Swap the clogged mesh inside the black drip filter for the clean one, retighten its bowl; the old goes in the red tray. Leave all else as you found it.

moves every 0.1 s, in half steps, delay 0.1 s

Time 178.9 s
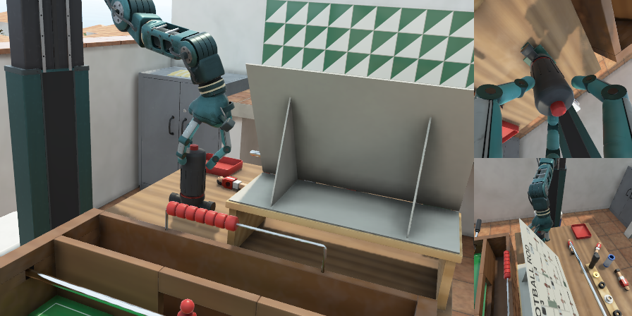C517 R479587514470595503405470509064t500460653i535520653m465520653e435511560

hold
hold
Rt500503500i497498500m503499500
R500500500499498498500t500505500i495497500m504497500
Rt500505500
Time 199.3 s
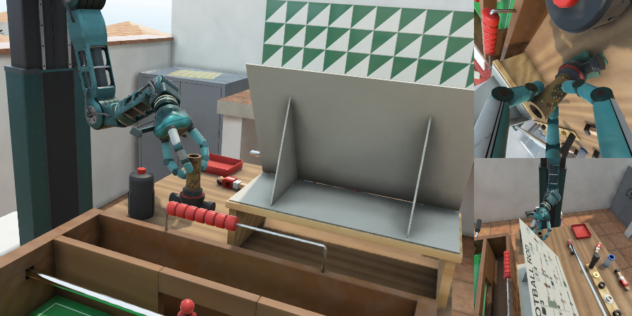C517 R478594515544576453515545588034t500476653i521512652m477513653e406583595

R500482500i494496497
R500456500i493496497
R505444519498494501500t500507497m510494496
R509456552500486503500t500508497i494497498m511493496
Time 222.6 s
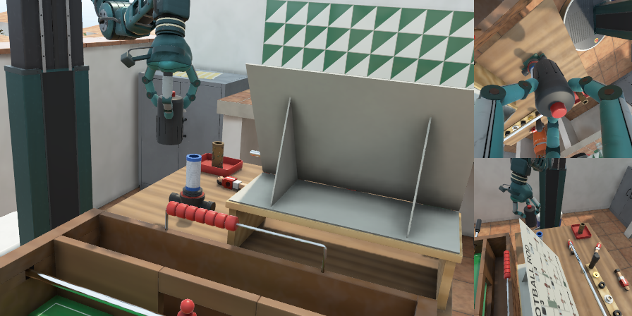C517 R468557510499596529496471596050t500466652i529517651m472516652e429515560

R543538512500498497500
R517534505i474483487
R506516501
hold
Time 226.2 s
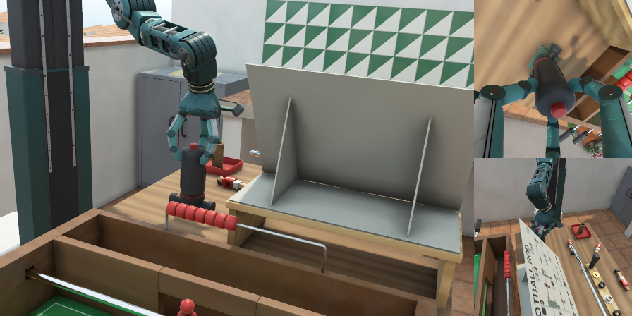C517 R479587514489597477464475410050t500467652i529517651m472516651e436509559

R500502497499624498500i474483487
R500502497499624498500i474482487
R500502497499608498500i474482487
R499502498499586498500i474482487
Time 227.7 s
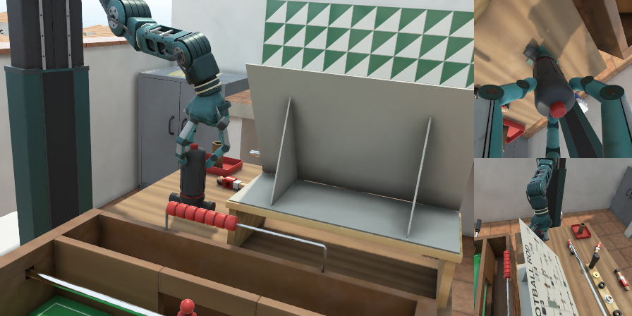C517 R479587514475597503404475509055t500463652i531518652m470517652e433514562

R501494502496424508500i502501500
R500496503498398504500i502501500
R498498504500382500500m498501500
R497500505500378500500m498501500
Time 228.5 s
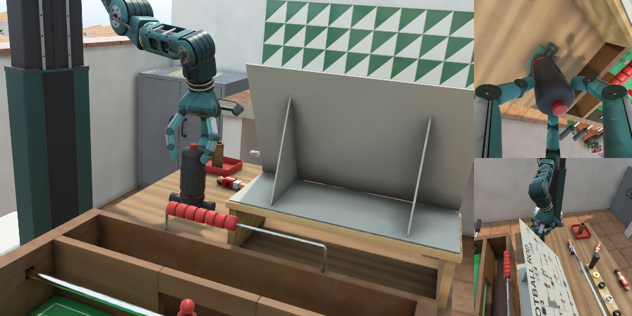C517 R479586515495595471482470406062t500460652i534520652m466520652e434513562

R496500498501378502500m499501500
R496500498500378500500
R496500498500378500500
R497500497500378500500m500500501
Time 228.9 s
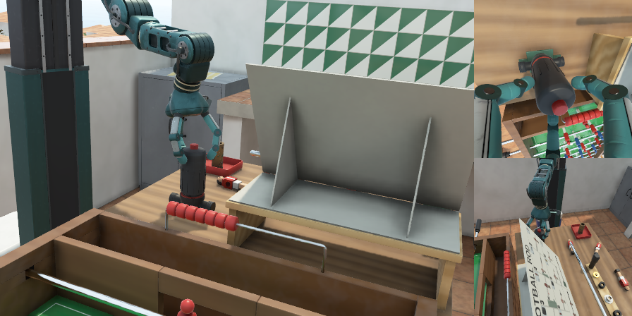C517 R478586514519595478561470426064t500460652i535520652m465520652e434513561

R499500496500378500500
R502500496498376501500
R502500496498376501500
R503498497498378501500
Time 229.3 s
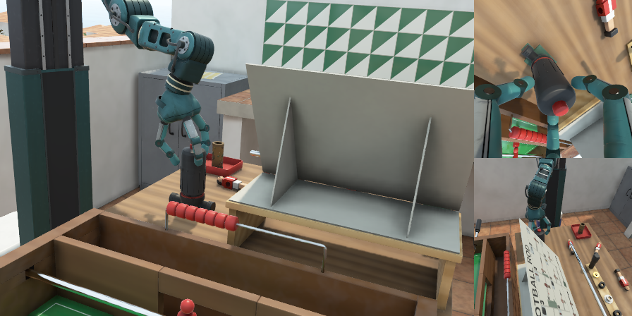C517 R478586514530596500596470500064t500460652i535520652m465520653e434512561

R502500496498378501500
R503500497500378500500
R503500497500378500500
R504500499498378501500
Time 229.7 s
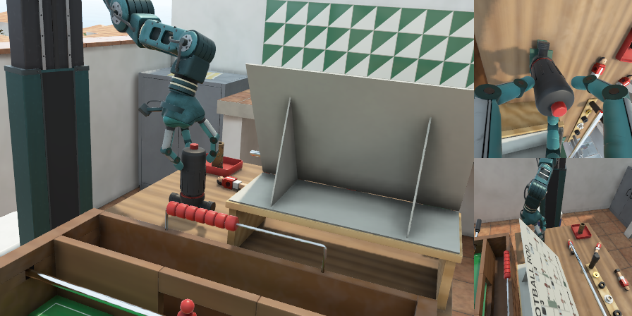C517 R479586514518595524561470574064t500460652i535520652m465520653e435511560

R504500499497394500500
R504500499499416498500
R502500499500448500500
R500500500500478500500
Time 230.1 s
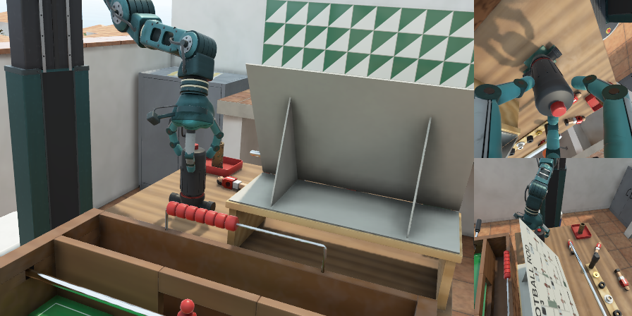C517 R479586514499596529499471596064t500460652i535520652m465520653e435511560

hold
hold
hold
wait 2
R498500501
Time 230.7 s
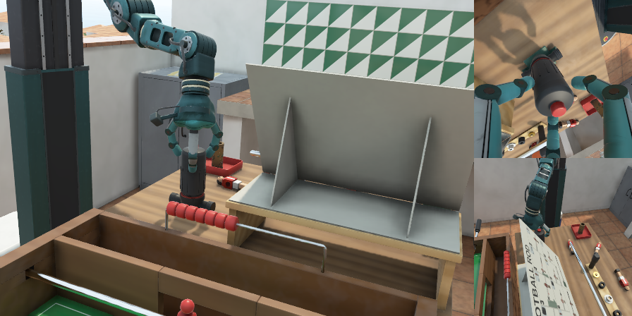C517 R479586513498596529494471595064t500460652i535520652m465520653e435511560

hold
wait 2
R500502500t500503501i497498501m504498500
Rt500509501i492496501m505497500
Rt500509500i492495500
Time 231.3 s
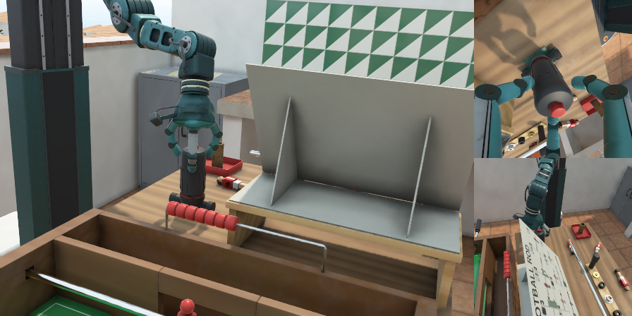C517 R479586514498596529494471595063t500460652i534520652m466520653e435511561

Rt500501500i495497500m505497500
R500500500500502500500t500506498i495497498m507496498
R500500500500506500500t500515495i484491494m519489493
R499500498500526500500t500525491i474485487m529483486
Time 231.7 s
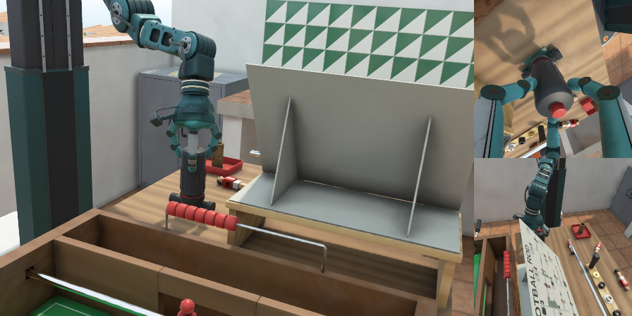C517 R479586513498596529495471596054t500464653i529517653m469518653e435511560

R497500500500554500500t500526490i472484485m531482484
R496500501500586500500
R496500501500608500500t500525490
R496500501500620500500
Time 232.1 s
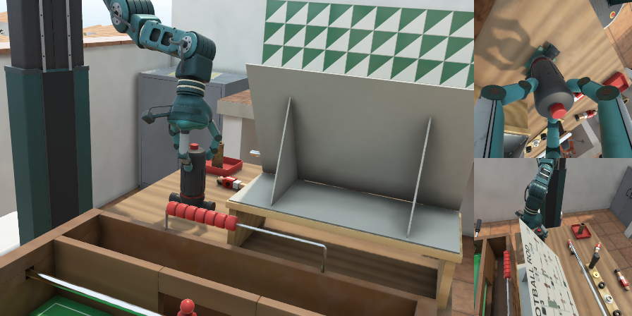C517 R479587514508596528528471591050t500466652i527516652m470517653e435512561

R497500503500624500500
R497500503502624499500
R497498503502624499500
R498498501503624500500
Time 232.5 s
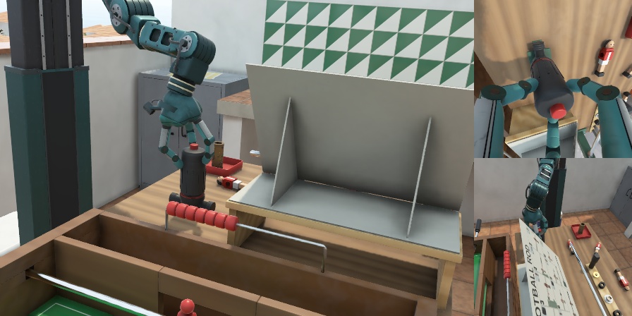C517 R479587514527596511588471538050t500466652i527516652m470517653e434513561

R498500501503622500500
R498498501502622499500
R498498501500624497500
R500500500502624499500
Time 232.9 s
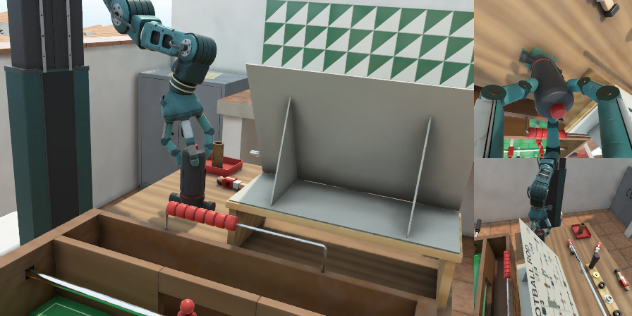C517 R479587515526596486585471456050t500466652i527516652m470517653e435512561

R500500500502624499500
R500498500500624500500
R500500500499624498500
R499500498499624498500
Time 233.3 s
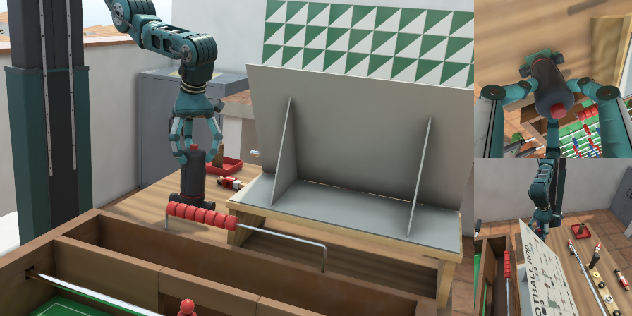C517 R480587515505596472521471407050t500466652i527516652m470517653e435511561

R499498498499624498500
R499500498499624498500
R497500497499624498500
R497500497499624498500
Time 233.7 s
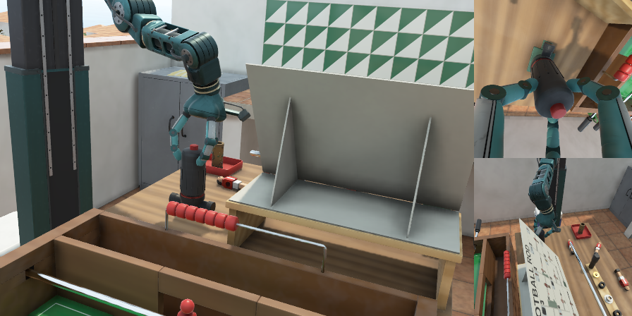C517 R480587514481596477441471425050t500466652i527516652m470517653e435511561

R497500497500620500500
R496498498500602500500i473485486m530481483
R497498500498578501500i473485486m530481483
R498498501497544500500i473485486m530481483
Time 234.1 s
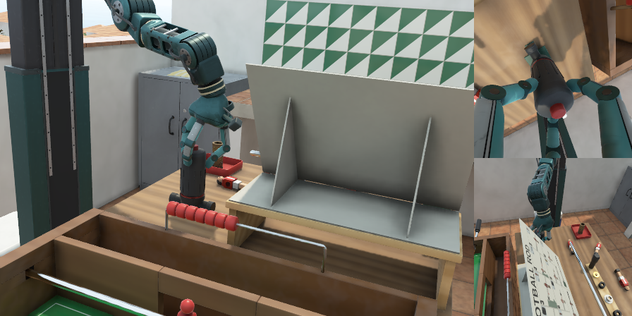C517 R480587514471596499405471492050t500466652i527516652m470517653e435510560

Ri473485486m530481483
Ri473485486m530481483
Ri473485486m530481484
Rt500519493i479489491m523485489
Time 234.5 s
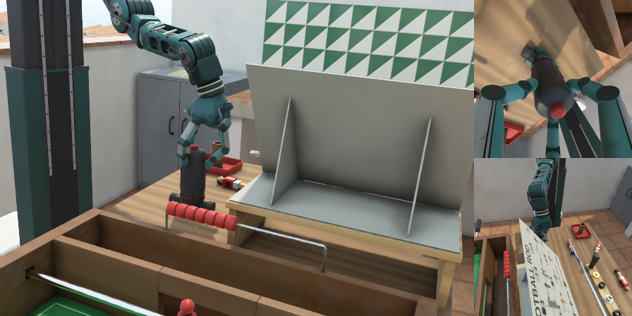C517 R480587514472596503405472511050t500466652i527516652m470517652e435512561

Rt500507499i493496498m508495498
R498498504501498502500t500499500i501500500m499500500
Rt500499500
R500500503501494502500t500499500i501501500m499501500
R500500503500472500500t500499500i501501500m498501500
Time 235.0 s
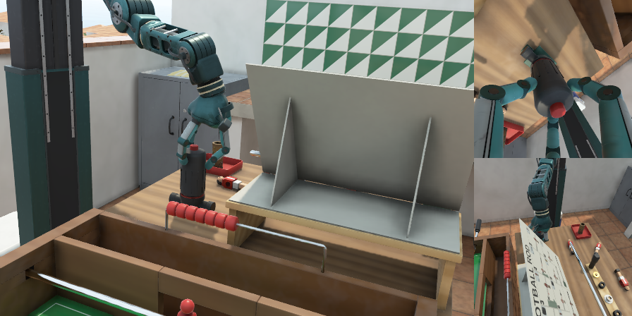C517 R479587514472596503405471511054t500463653i529517652m469518653e435511560

R499500506500446500500t500496500i505503500m496502500
R498500507498414501500t500496500i506504500
R497500505498390501500t500496500i506504500
R498500504500380500500t500499500i503501500
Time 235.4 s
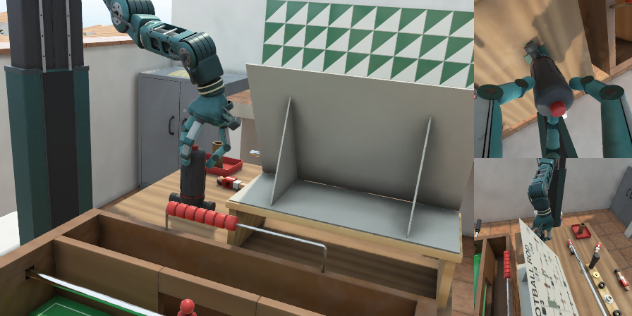C517 R479587514472596493407471477062t500460653i533519652m466520653e435512561

R497500503503378500500t500501500
R496500501501378502500
R496500501500378500500
R494500502500378500500
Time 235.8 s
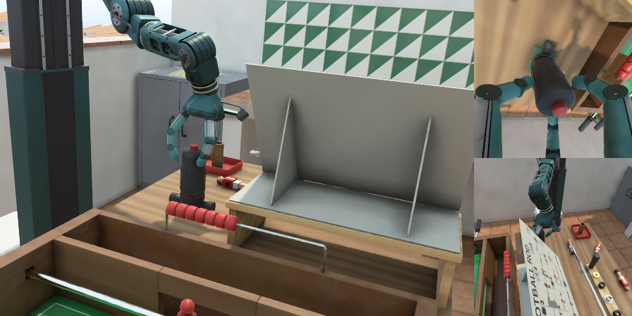C517 R479587514487596473458471414065t500459653i536521652m465520653e435512561

R496498501501376502500
R496498498501376502500
R497500497500378500500
R497502497500378500500
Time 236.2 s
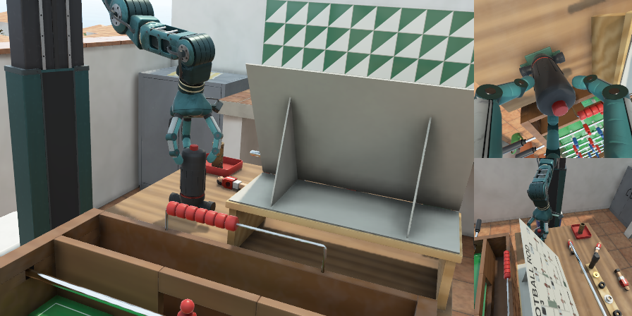C517 R479587514512596473540471413065t500460653i536521652m465520653e434512561

R497500497500378500500
R499498496498378501500
R499500496498378501500
R500500497498376501500
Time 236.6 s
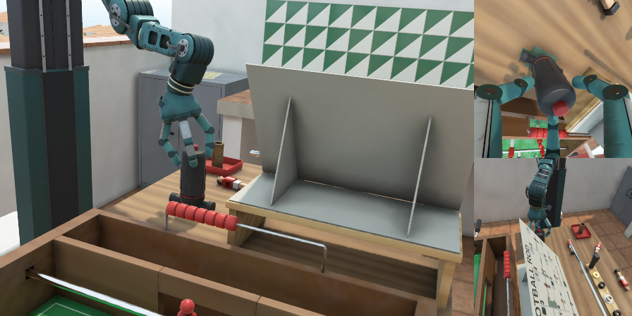C517 R478587514529595492592470475065t500460653i536521652m465520653e434512561

R502500496500378500500
R503500497500378500500
R505500496498378501500
R504500499498378501500
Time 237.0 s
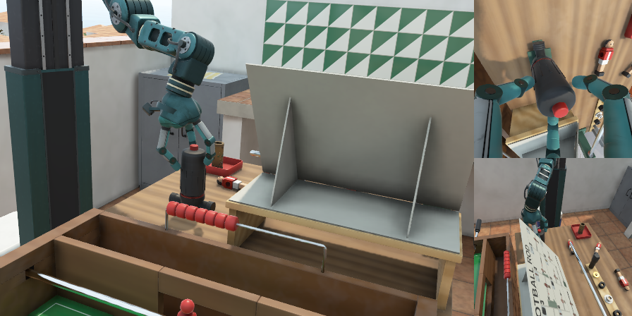C517 R478587514524595518578470556065t500460653i536521652m465520653e434511560

R506500498498382501500
R503500497499400498500
R503500497499424498500
R500500500499458498500
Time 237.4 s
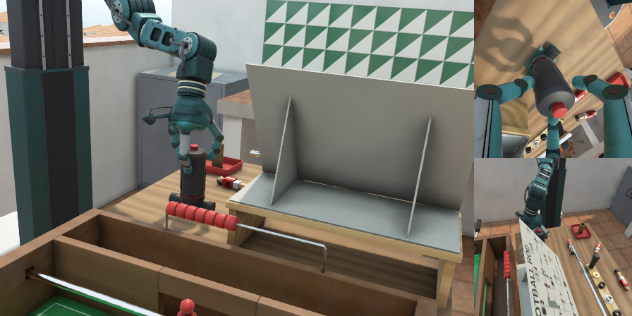C517 R479587513503596529512471595065t500460653i536521652m465520653e435510560

hold
R500500500500498500500
hold
R500500500
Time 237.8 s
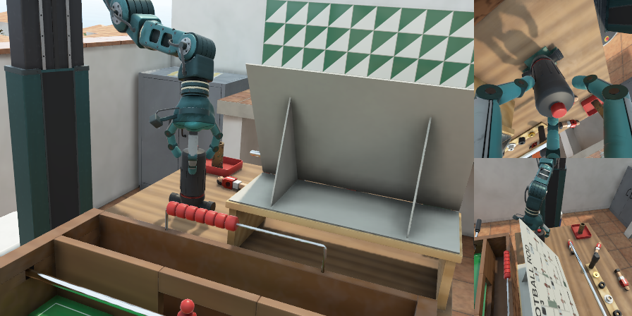C517 R479587513498596529494471596065t500460653i536521652m465520653e435511560

Rt500504500i498499500m503498500
Rt500506500i493496500m505497500
R498500501500502500500i491495500
Rt500506500i496498500m505497500
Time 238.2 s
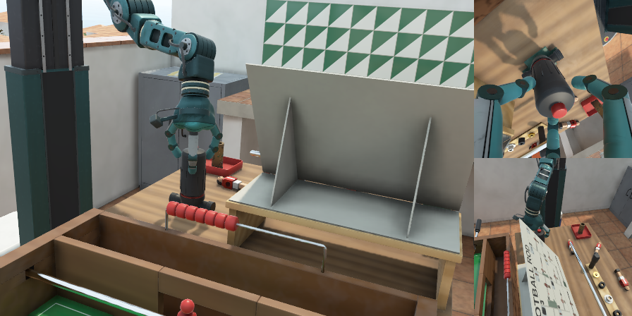C517 R479587513498596529494471596060t500463653i534520652m467519653e435511560

R501500502500502500500t500502500i496498500m500500499
Rt500506498i494497498m508495497
R500500503502506499500t500515495i482490493m519489493
R498498501502528499500t500524490i472484486m530483486
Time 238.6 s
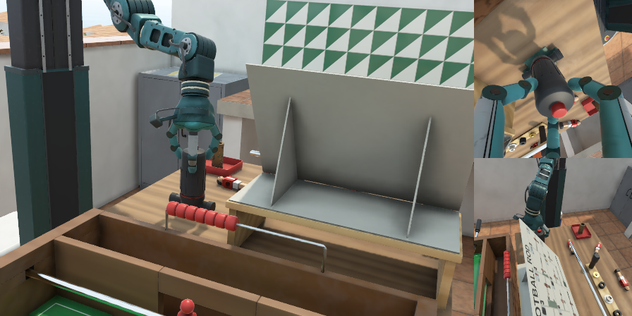C517 R479587513498596529495471596054t500466653i529517653m468518653e435511560

R497498503500554500500t500525490i471483485m531482485
R495498504500584500500
R495498504500608500500
R494498505503620500500
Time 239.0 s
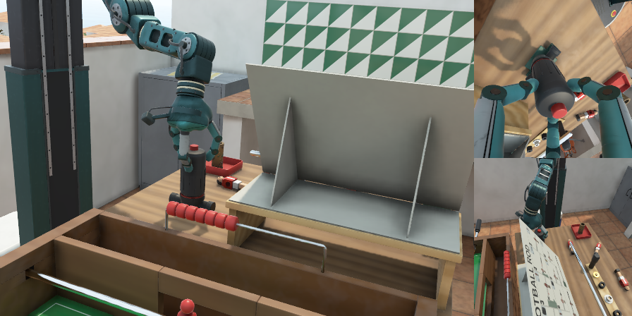C517 R479587513509596527529471591050t500467652i528516652m470517652e434512561

R497498505503622500500
R497498505500624500500
R498498507500622500500
R499498506502622499500
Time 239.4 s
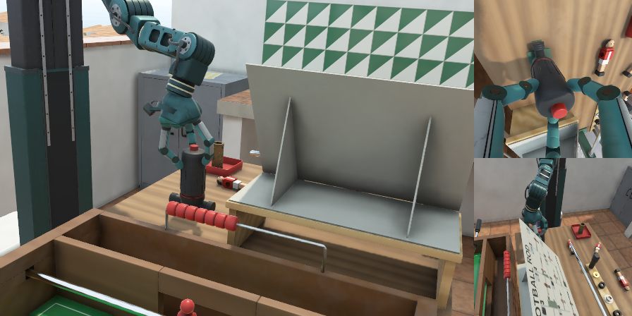C517 R478587514527596511588471537050t500468652i528516652m470517652e434513561

R501498504502622499500
R501498504502624499500
R501498504502622499500
R503498503502622499500
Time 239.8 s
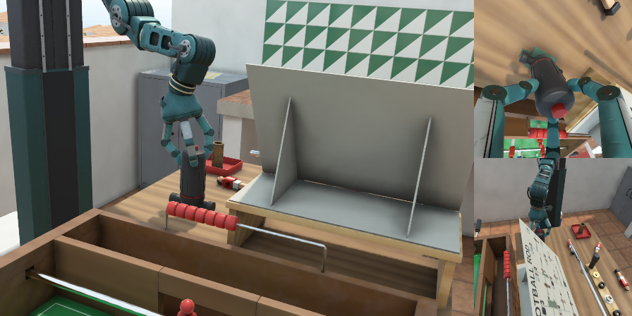C517 R479587515526596486584470455050t500468652i528516652m470517652e434513562

R503498503500622500500
R503498500500624500500
R503498500499624498500
R502498499499624498500
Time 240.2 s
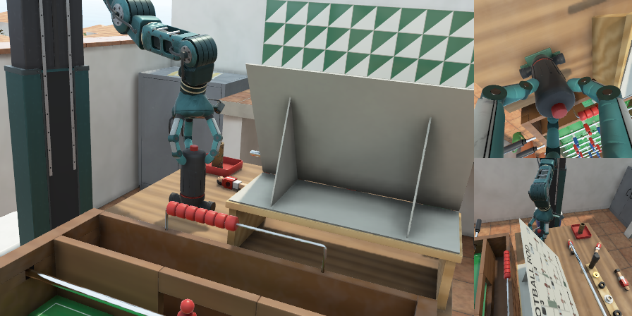C517 R479588515505596471520471406050t500468652i528516652m470517652e435512561

R502498499499624498500
R500498497499624498500
R500498497499624498500
R499498496499624498500
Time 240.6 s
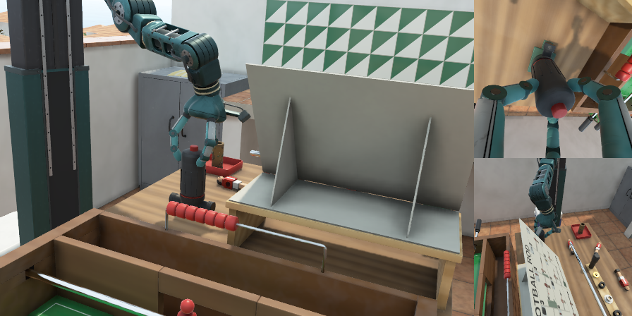C517 R480588514481596478440471425050t500468652i528516652m470517652e435511561

R497498497497620500500
R497498497498602501500
R497498500498576501500
R496498501497542500500
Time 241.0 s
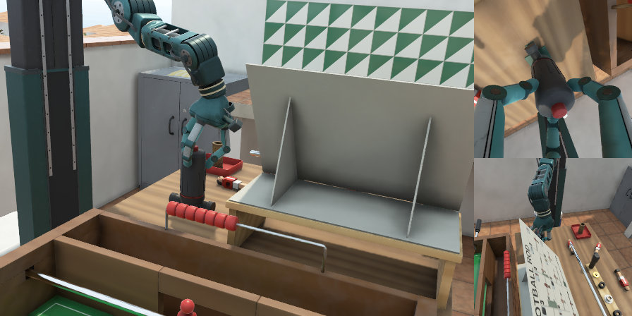C517 R480588514471596499405471493050t500468652i528516652m470517652e436510560

R497498503497516500500
hold
hold
Rt500518493i477487489m523487490
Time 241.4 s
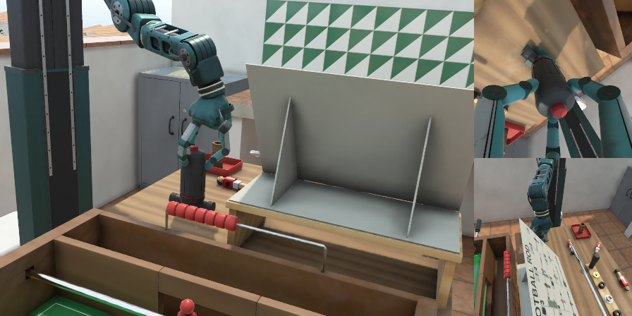C517 R480588514472596504405471512050t500468652i528516652m470517652e435511560

Rt500506499i492495498m508495498
R497498503500498503500t500499500i501500500m499500500
R497498503500494503500t500499500
R498498504498472501500t500499500i501501500m499501500
R497500505500444500500t500499500i501501500m498501500
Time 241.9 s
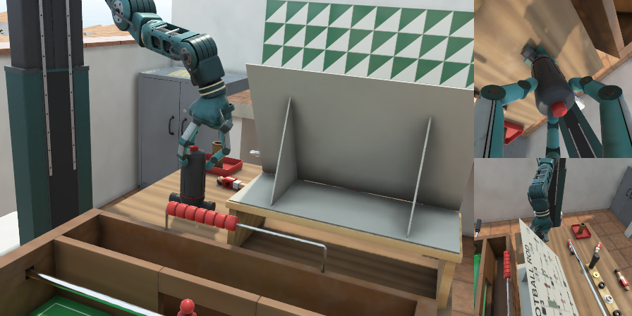C517 R480587514471596503405471508055t500465653i531518653m469518652e436510560

R495500504500414500500t500496500i504502500m496503500
R495500504500392500500t500495499i504502499m497502500
R495500504500380500500t500496499
R497500503500378500500t500498500i501501500
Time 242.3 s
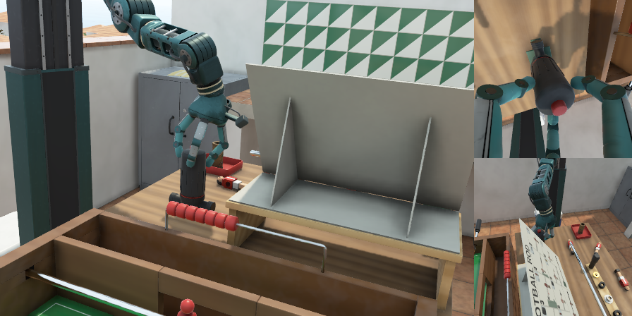C517 R479587515475596485419471449063t500460652i534520652m466520653e435511561

R497500503500378500500
R494500502500376500500t500501500
R494500502500376500500t500501500
R494500499500378500500
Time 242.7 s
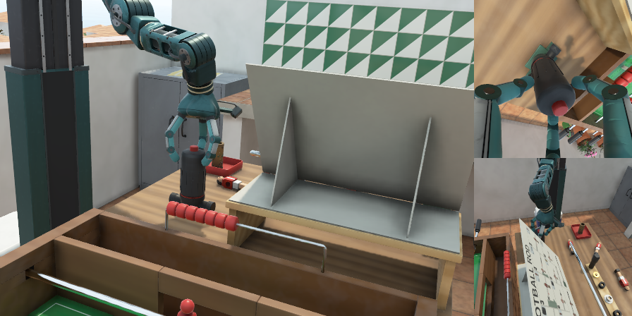C517 R479587515497596471488470405064t500459652i535520653m465520653e434513562

R496500498500378500500
R497500497500378503500
R497500497500378503500
R499498496500378500500
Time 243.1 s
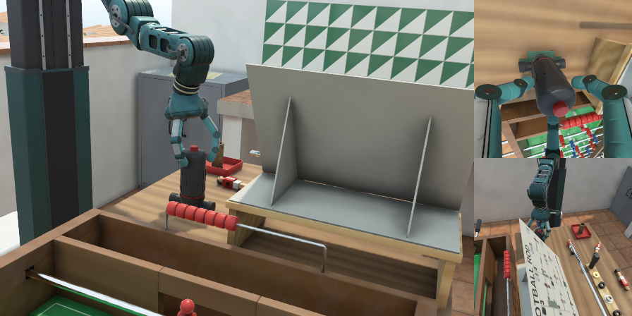C517 R478588514520595478566470431064t500460652i535520653m465520653e434513562

R497500497500378500500
R499500496498378501500
R502500496498378501500
R502498496500378500500
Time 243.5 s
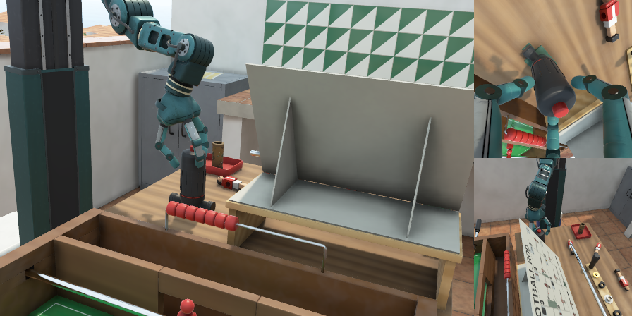C517 R478588514530595502595470506064t500460652i535520653m465520653e434513561

R503500497500376500500
R503500497498376501500
R506500498498378501500
R506500498498382501500
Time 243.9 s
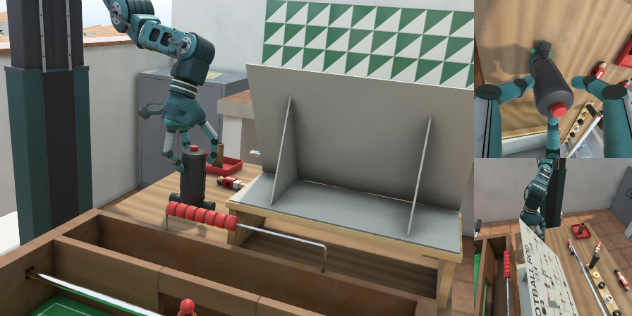C517 R479587514517595524555470578064t500460652i535520653m465520653e435511560

R503500497499400498500
R502500499499424498500
R500500500499458498500
hold
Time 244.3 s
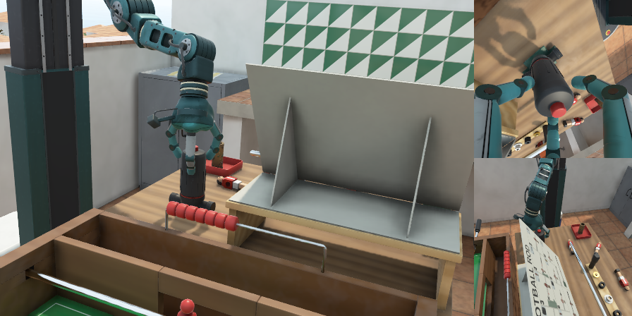C517 R479587514499596529497471596064t500460652i535520653m465520653e435511560

R500500500500498500500
hold
hold
R500500500500502500500t500503500i497499500m503499500
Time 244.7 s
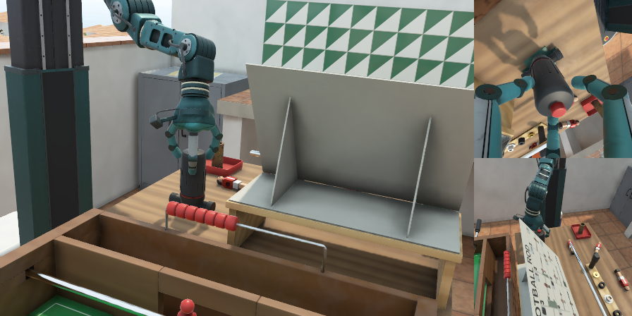C517 R479587514498596529494471595064t500460652i535520653m465520653e435511560

Rt500508500i493496500m507496500
Rt500506500i496497500m504498500
Rt500506499i491495498m509495498
R500500500500502500500t500514495i482490493m518489493
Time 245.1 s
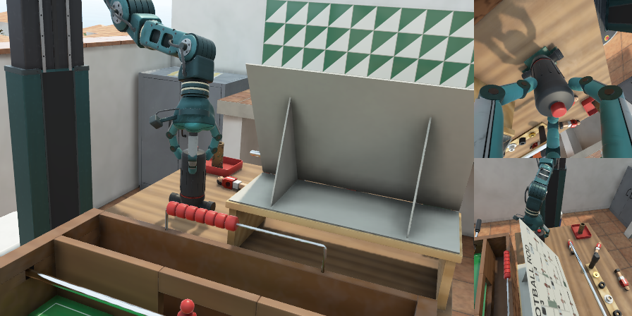C517 R479587513499596529495471596055t500464653i530518653m469518653e435511560

R498500501500506500500t500523491i473484486m529483486
R498500501500526500500t500523491i473484486m529483485
R497500500500550500500
R496500501500580500500i474485487m528484486
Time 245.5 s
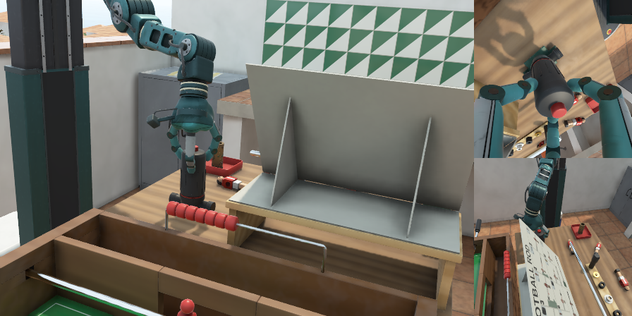C517 R479588513502596529507471595051t500466652i528516652m471517652e435511560

R494500502503602500500
R495500504503614500500
R495500504501616502500
R497500505500616500500
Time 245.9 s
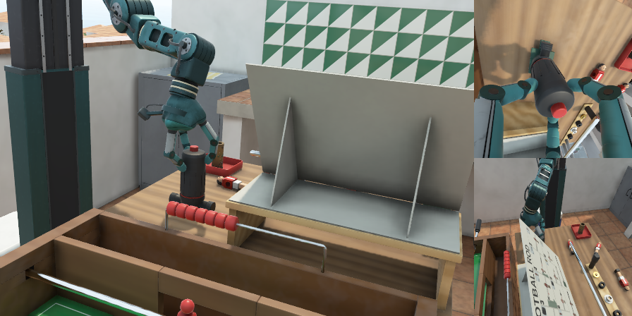C517 R479588514521596520569471567051t500466652i528516652m471517652e434512561

R497500505502616499500
R498500504502616499500
R498500504503616500500
R501500504502616499500
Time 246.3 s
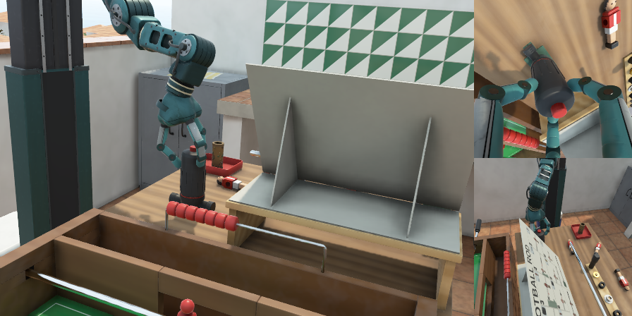C517 R479588514529596497596471494051t500466652i528516652m471517652e434512561

R501500504502616499500
R501500504500616497500
R501500502500616497500
R501500502500616497500
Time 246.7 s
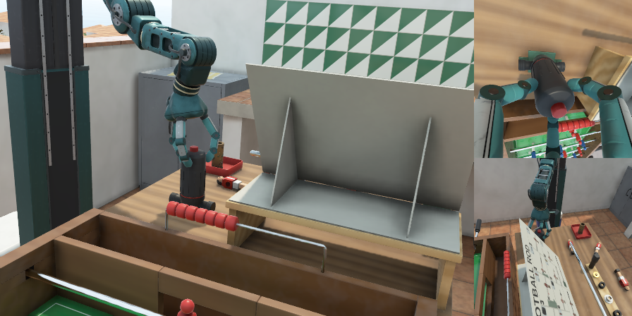C517 R479588515518596477560471426051t500466652i528516652m471517652e435512561

R503500500502616499500
R503500500500616497500
R502500499499616498500
R502500499499618498500
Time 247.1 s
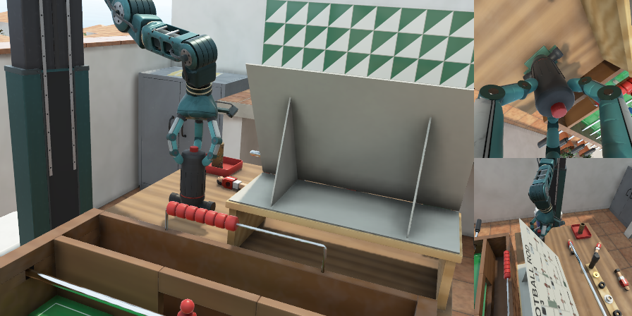C517 R479588515495596471486471405051t500466652i528516652m471517652e435511561

R502500499499614498500
R500500497499596498500
R499500498499576498500
R499500498497560500500
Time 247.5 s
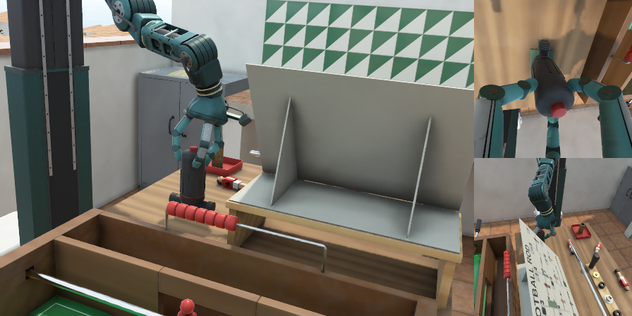C517 R480588514477596482426471439051t500466652i528516652m471517652e436510560

R499500498497550500500
R497500500497542500500
R497500500498534501500
R498500501498522501500
